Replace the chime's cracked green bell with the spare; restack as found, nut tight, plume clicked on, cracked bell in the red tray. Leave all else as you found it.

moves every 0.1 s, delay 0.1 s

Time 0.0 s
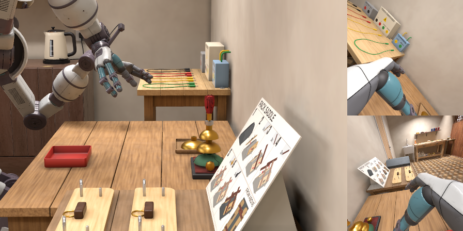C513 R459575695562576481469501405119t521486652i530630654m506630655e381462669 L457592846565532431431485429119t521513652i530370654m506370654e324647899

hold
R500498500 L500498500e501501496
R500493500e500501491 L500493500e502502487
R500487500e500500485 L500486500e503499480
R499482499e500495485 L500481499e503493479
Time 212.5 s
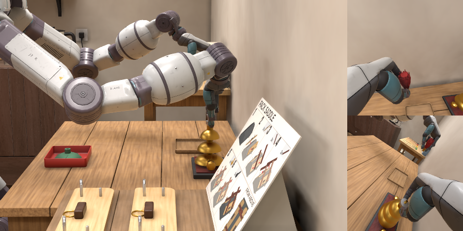C513 R532605692500600499522501597009t521537653i523581654m509553589e428583627 L526576776509591460402500478000t522456652i524426654m509444578e401575835

R500500499501552499500t502509498m500500496
R500500500500552499500m500500496e473529505
R499500500500554499500
R499499500500555499500m500500496
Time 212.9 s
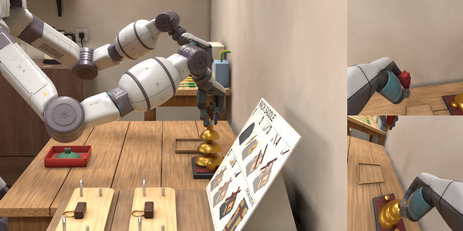C513 R532605691499600500578501563009t521537653i523580654m509553585e420592627 L526575776509591460402500478000t522456652i524426654m509444578e401575835

R500499501499556499500
R500499501498557499500
R500499501498558499500m500501498
R500499501498556499500
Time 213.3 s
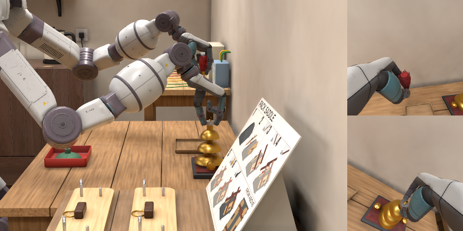C513 R531605691499600501599501487010t519536653i523580654m509553581e416600641 L526575776509591461402500478000t522456652i524426654m509444578e401575835

R501499503498539500500t507510498m500502498
R502499503498517500500i500495499
R502499502t511510498
Rt512510498
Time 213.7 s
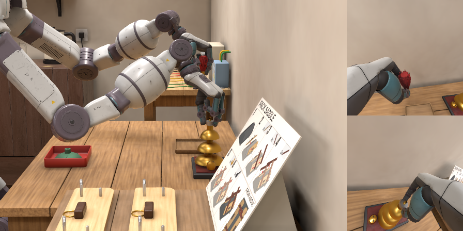C513 R531605691500600501578501437010t514537652i523578654m509555579e418600657 L526575776509591461402500478000t522456652i524426654m509444578e401575835

Rt510509499i500496499 Lt502480493
Rt504504500i500498500
Rt499500500i500501500
hold
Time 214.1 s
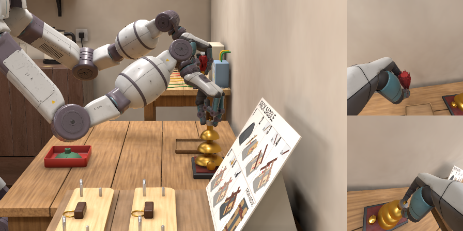C513 R531605691500600500578500437011t514536653i523579654m509556579e418600657 L526575776509591461402500478000t521456652i524426654m509444578e401575835

Rt501500500i500501500
Rt502499500i500501500
Rt502498500i499502500
Rt504494500i499506500m500499503
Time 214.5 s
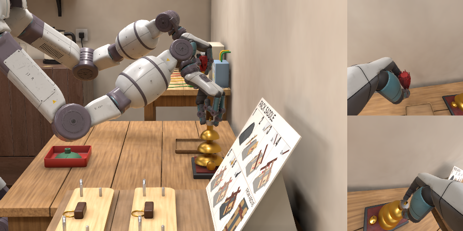C513 R531605691500600500578500437013t513534653i523580654m509556579e419600658 L526575776509591461402500478000t521456652i524426654m509444578e401575835

Rt506494500m500500507
Rt506496500m500500507
Rt504499500i500502500m500500508
Rm500499506
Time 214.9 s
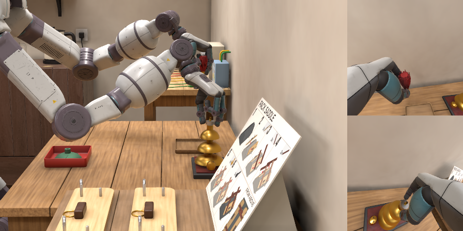C513 R531605691500600500578500437022t519528653i522586654m509555585e419600658 L526575776509591461402500478000t521456652i524426654m509444578e401575835

R500500500500499500500t501502500m499499507
R500500500500485500500t501505500i500496500
R500500500500466500500e491503464
R500500499500455500500
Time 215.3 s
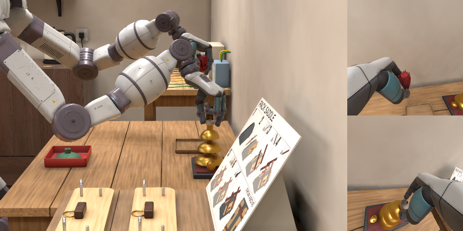C513 R532605692500600500586500449018t521531653i523585655m508554593e417601651 L526576776509591460402500478000t521456652i524426654m509444578e401575835

R500499498501452500500t500503500i500496500
R500500498501452500500t500498500i500496500
R500500499501453500500i500496500
R501499500502468500500i500495500
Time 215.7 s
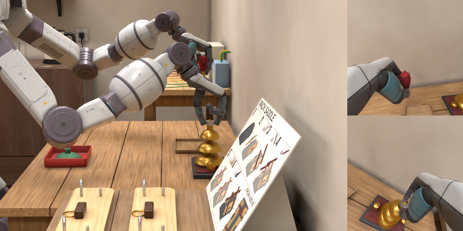C513 R531605691500600498599500515014t521533653i523581655m508554593e416597634 L526575776509591461402500478000t521456652i524426654m509444578e401575835

R501499500502486500500t501506499i501494498m500500499
Rt501515497i502487496m500500496
R499499500t502522495i503481494
Ri503482494m501500496
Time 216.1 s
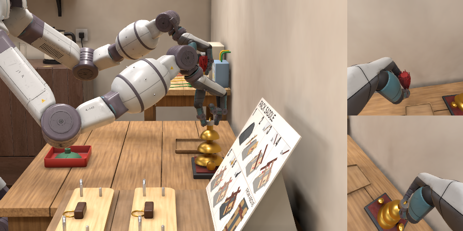C513 R532605691500600499594500535012t521534653i523578654m508554592e416596631 L526576776509591461402500478000t521456652i524426654m509444578e401575835

R499499500501501500500i503481494m501500496
R500499501501515500500i503480494m500500496
R500499501500534500500m500500496
R499499501499545500500m500500496
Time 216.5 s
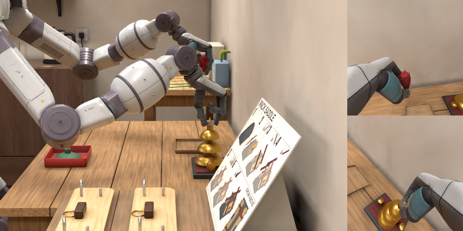C513 R532605691500600500596500527010t521536653i523578654m509554586e416597633 L526575776509591461402500478000t521456652i524426654m509444578e401575835

R499499500499548500500
R499499500499549500500t509518495i503482494m500500496e509501540
R499499500499548500500e517491530
R499499500498533500500t512518495m500501497
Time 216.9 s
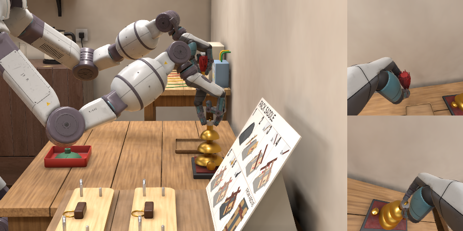C513 R532605692500600502593501462009t514536652i524577654m509554582e417601649 L526576776509591461402500478000t521456652i524426654m509444578e401575835

R499499500498515500500
Rt514519495m500501498
Lt504480493
Rt513516496i501485495
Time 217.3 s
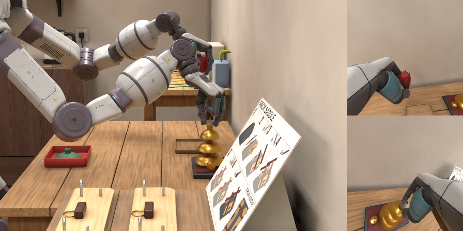C513 R532605692501600501578500437009t514537652i525577655m509555579e420598654 L526576776509591461402500478000t521456652i524426654m509444578e401575835

Rt505507499i500494498m500500501
Rt500499500i500501500
hold
Rt501499500
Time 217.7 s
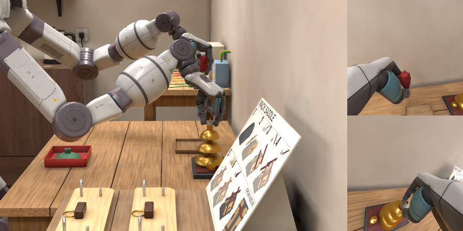C513 R532605692500600500578500437011t513536652i525579655m509555579e420598654 L526576776509591461402500478000t522456652i524426654m509444578e401575835

Rt501499500i500500499
Rt501498500i500501500
Rt502493500i499506500m500499503
Rt505493501i498508500m500499507
Rt505496501i497506500m500498509
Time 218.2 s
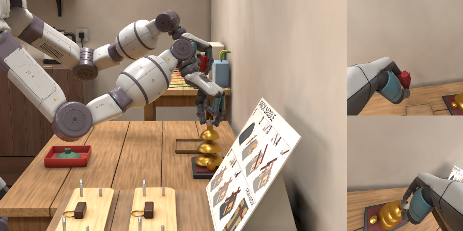C513 R531605691500600500577500437020t515529652i524585655m509554582e420598654 L526575776509591461402500478000t522456652i524426654m509444578e401575835

Rt505499501m500500509
Ri499500500m500500506
Rt502501500
Rm500500502
